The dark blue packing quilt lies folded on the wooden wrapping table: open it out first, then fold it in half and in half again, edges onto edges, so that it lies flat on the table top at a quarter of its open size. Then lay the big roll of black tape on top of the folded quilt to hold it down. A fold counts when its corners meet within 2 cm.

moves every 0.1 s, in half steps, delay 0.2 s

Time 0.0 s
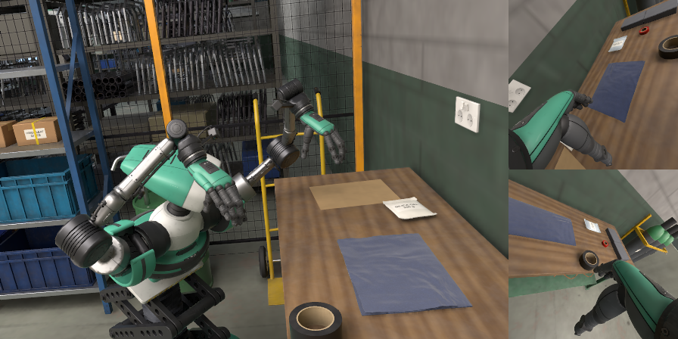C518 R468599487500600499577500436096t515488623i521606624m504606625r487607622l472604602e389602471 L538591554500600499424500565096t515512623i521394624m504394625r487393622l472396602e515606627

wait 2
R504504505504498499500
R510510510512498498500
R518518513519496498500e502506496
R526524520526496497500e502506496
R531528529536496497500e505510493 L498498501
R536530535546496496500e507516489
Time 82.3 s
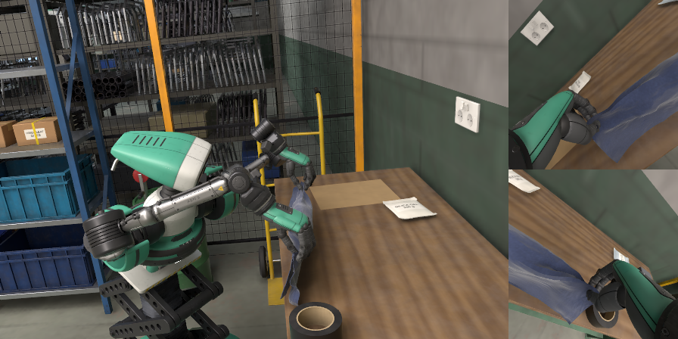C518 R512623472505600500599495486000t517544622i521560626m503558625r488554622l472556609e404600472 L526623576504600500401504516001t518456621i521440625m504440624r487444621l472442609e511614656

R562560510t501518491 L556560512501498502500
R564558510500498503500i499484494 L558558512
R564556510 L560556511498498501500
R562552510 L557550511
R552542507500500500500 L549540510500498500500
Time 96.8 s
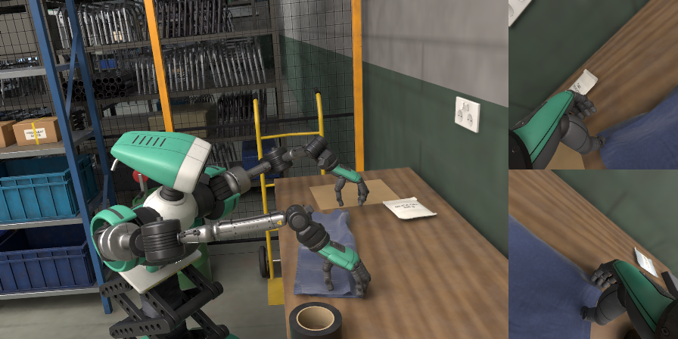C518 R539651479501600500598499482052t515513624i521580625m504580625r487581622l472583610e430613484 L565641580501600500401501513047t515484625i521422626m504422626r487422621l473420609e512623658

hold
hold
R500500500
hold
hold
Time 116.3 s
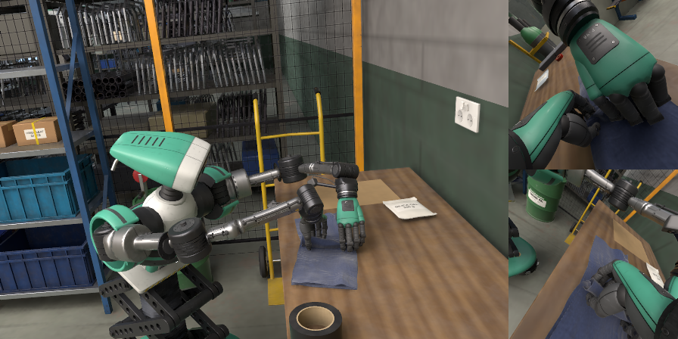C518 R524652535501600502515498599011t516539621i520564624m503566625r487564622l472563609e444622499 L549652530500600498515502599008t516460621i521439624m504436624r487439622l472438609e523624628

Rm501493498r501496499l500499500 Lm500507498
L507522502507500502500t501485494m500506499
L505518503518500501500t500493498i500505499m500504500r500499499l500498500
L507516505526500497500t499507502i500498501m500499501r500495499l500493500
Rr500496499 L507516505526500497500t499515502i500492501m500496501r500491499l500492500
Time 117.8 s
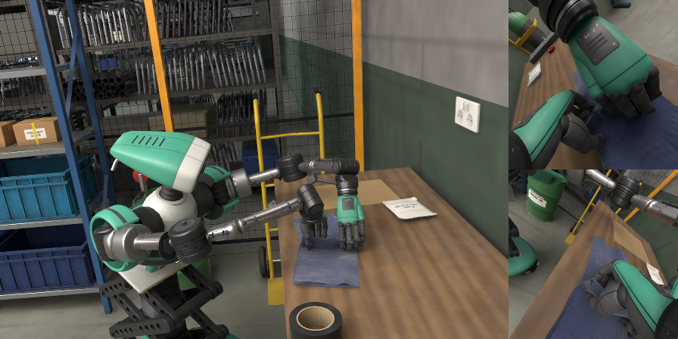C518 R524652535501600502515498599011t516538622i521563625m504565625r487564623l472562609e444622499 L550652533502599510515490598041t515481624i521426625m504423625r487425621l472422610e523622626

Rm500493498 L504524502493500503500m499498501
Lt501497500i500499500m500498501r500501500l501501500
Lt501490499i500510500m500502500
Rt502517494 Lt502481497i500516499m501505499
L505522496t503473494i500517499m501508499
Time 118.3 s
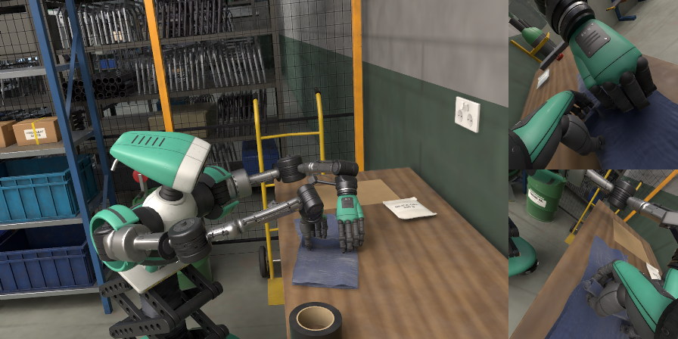C518 R524652535501600502515498599011t516539622i521563625m504565625r487563623l472562609e444622499 L550652534500600497515503599056t514484624i521411625m503415625r487421621l472419609e523625632

Lt503481496l500501500
Ri500487496r500496499l500499500 Lt501493499i500509500r500503500l500503500
Lt499503502m500503501r500506500l500506500
Lt499506503i500504500l500506500
Lt499507503i500503500r500505500
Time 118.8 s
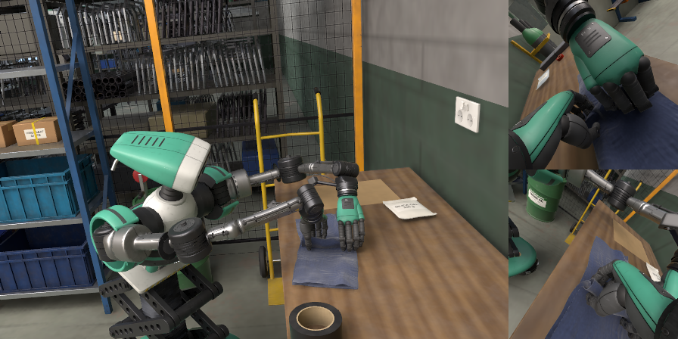C518 R524652535501600502515498599010t516539622i521564625m504565625r487563623l472562609e444622499 L550653533499600496515504599022t517461620i521425625m505423624r487423621l473421609e523625631

Rr501494498 Ll500503500
Lt499506501
Lt499506501i500502500
Lt499507502
Li500501501
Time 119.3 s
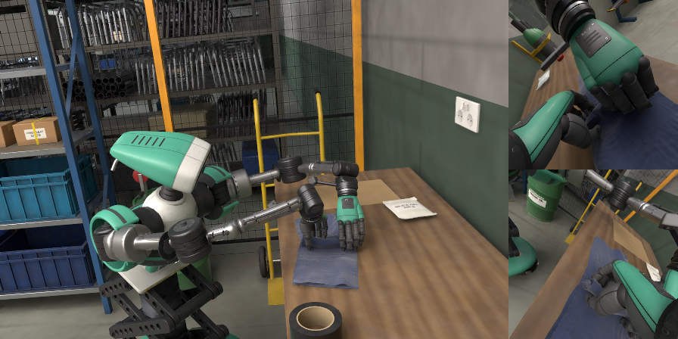C518 R524652535501600501515498599010t516539622i521564625m504565625r487563623l472562609e444622499 L550652533499600496515504599026t516466622i521426625m504424625r487429621l473428609e523625632

hold
L504520502t499508501i500500501r500499500l500499500
L504520499503500500500t499510501m500502500r500498500l500497500
L505520496t500512501i500499500r500495500l500495500
L503520495t500509502i500501500m500504501r500498500l500498500
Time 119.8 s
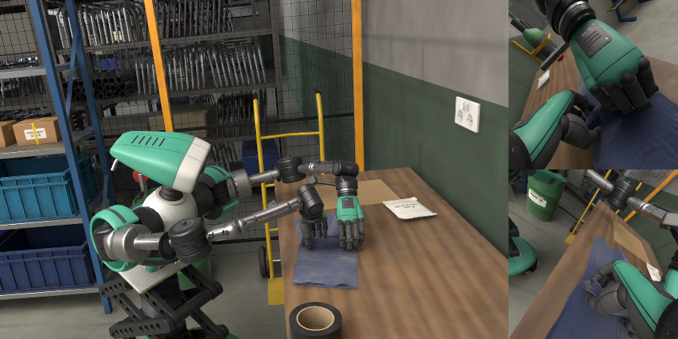C518 R524652535501600501514498599010t516539622i521563625m504565625r487563623l472562609e444622499 L550652533499600496515504599029t515468623i521426626m504424625r487429621l473428609e523625632

L503520495501500502500t500509502
L503518495t500504502i500502500m500502500r500502500
L503520495t500501501r500505500l500505500
L505520493t501491498i500507499m500503499r500507500l500507500
L505518493500500503500t502480495i500511498m500506499
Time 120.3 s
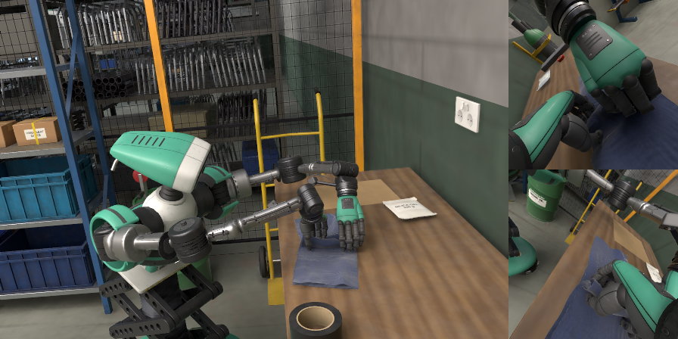C518 R524652535501600501515499599010t516539622i521563625m504565625r487563623l472562609e444622499 L550652532500600496515504599032t515475624i521428625m504428626r487427621l473425610e523625631

L504518492497500503500t502476493i500512497m500507498
Li499511497m500506499r500503500l500502500
Rt501517493 Lt501491497m500505499r500504500l500504500
Lt500497499i500506499m500503500
L504514499t500501501i500503500r500503500l500503500
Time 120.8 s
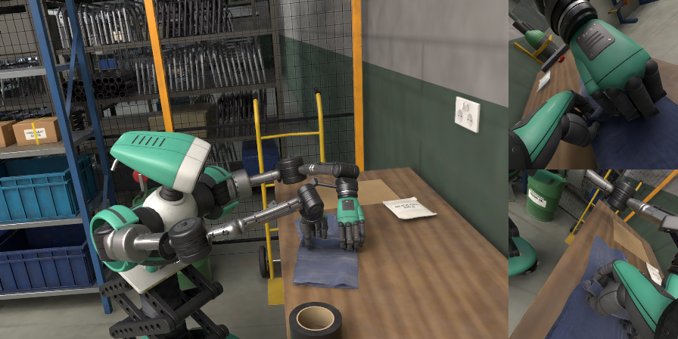C518 R524652535501600501515498599010t516539622i521563625m504565625r487563623l472561609e444622499 L550653531499600494515506599008t516458620i521437624m504434624r487434621l473432610e523626630

Lt500504502i500502500m500501501r501503500l500502500
Lt499506503i500501501
L504504499i500500501m500500501l500501500
L503506500517500499500t499506502i500499501m500499501r500500499l500499500
L504508502530500496500t499507501i500497500r500497500l500497500
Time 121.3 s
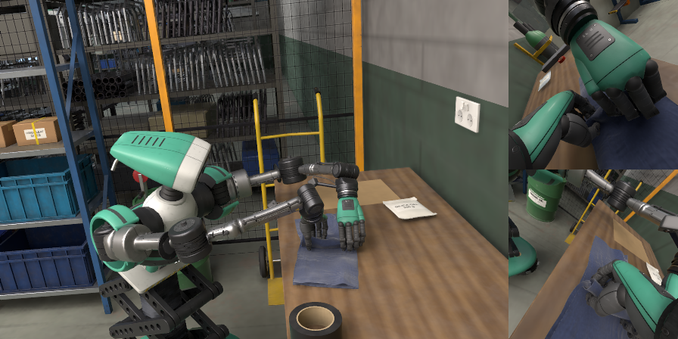C518 R524652535501600501515498599010t516539622i521563625m504565625r487563623l472561609e444622499 L550652530499600494515506599009t516461621i521438624m504435624r488438622l472436610e523626630

L504510502532500498500t499512501i500492500m500494500r500491500l500492500
L503510503524500498500t500507501i500497500m500499500r500496500l500496500
L505510506512500498500t500509501i500492501m500494501r500493500l500492500
L505512509500500500500t500504500r500498500l500497500
L504514512490500503500t500508500i501488501m500490501r500492500l500492500
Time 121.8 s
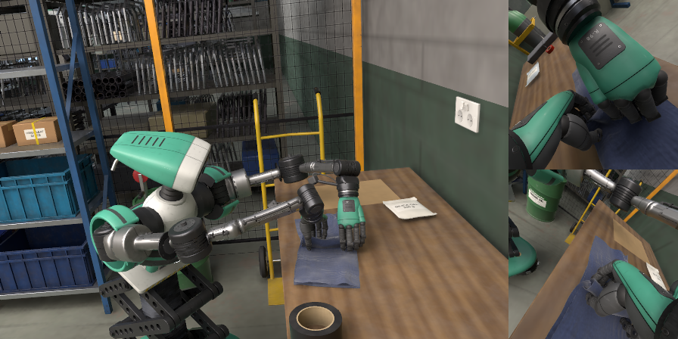C518 R524652535501600501514498599010t516539622i521563625m504565625r487563623l472561609e444622499 L550652531501599513515487598025t515473624i521433624m504432624r488432622l472431610e524622622

L505518509483500504500i501488501m499491501
L505518506484500503500i501489500m499492500
L503518503488500504500i500491500m499494501
L503516500
Lm500498501
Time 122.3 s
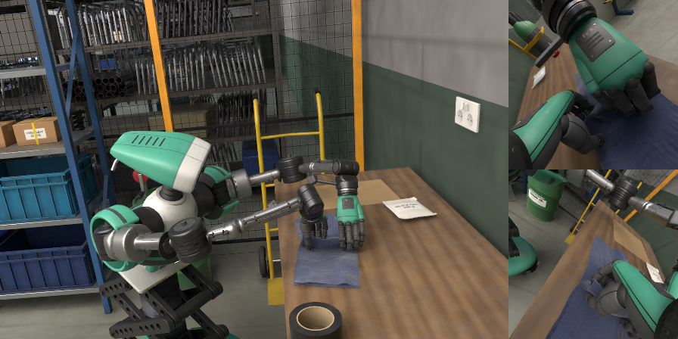C518 R524652535501600501515499599010t516539622i521563625m504565625r487563622l472561609e444622499 L550652533501600502515498599042t515481624i521425625m504423625r488424622l472422610e523625629

Lt501496500i500501500r500503500l500502500
Lt501490499i500506500m501501500
Lt501486498i500508500m500502500
Rt501511496i500491498m500495499r501497498l500501500 Lt501491499i500507500r500501500l500500499
Rt499499500i500497499m500498499r500501499l500505500 L503514497t501502500i500503500m500500501r500498500l500497500
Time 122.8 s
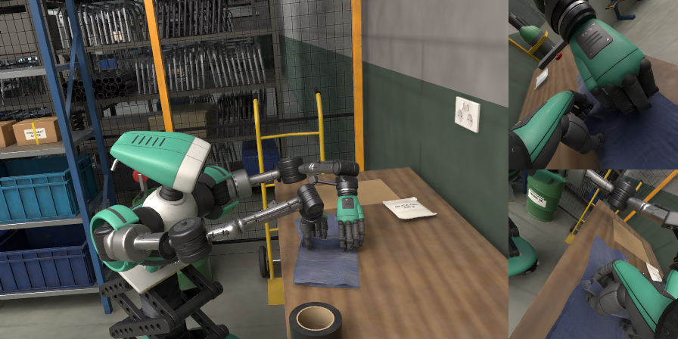C518 R524652535501600501515498599010t516539622i521563625m504565625r487563622l472561609e444622499 L550652534499600499515501599044t515480624i521420625m504422625r488425622l472424610e523625630

Rt499490502i500502500m500501500r500504499l500507500 Lt500512501i500499500m500498501r500496500l500495500
Rt499488502i500503500m500502500l500506500 Lt500513501r500496500
Rt499488503i500503501r500503500 L504516502t499511501m500497501r500497500
Rt499489503i500503502 Lt500509501m500496501
Rt499489503i500504502 Lt500508501
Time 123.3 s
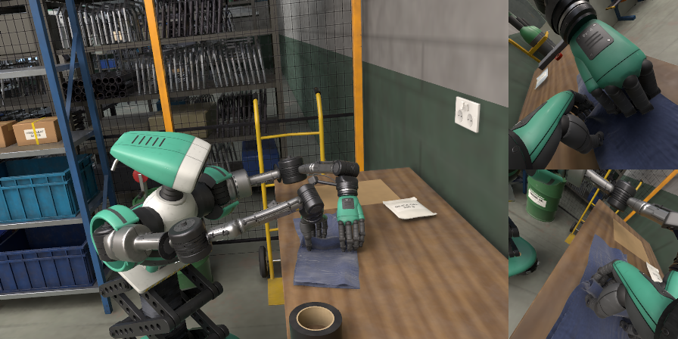C518 R524652535501600501515499599014t516536622i521564624m504566625r487565622l473567609e444622499 L550652533499600498515502599040t515478624i521423625m504424625r488423622l472420610e523626630

R505516496t499487502i500507501m501503501r500502500l500503500 L504514499t500508501i500498501m500495501r500499500l500499500
R505514496t500487502 Lt500509500i500496500m500493501r500497500l500497500
Rt500488501i500507500m500502500 L504516499500500500500i500496500m500493501
R503514495t500490501 Lm500494501
Rt500490500i500505500m500501499r500502500l500502500 L503514500t501506500i500496500m500492501r500497500l500497500
